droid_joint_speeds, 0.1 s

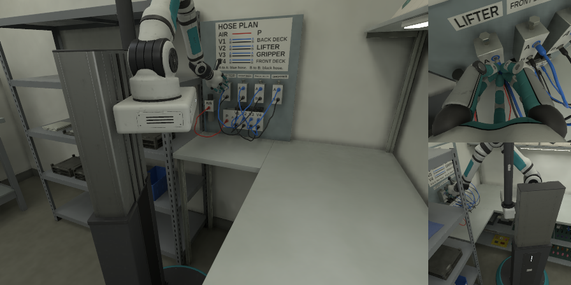R joints -78 36 110 49 -31 121, 296 658 325, 54 67 -52, 9 -66 -75, 11, tips 0 -13 147, 13 -4 146, 7 12 147, -8 11 147, -12 -4 147. Torso joints 895. Base. Camera 224 -713 530, 1 93 -37, 100 -2 -2

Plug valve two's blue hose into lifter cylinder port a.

[0.07, 0.17, 0.19, -1.05, -0.74, 0.97, 1.00, 0.000, 0.000, 0.000, 0.000, 0.000, 0.000, 0.000, 0.000, 0.000, 0.000, 0.000, 0.000, 0.000, 0.000, 0.000, 0.000, 0.000, 0.000, 0.00]
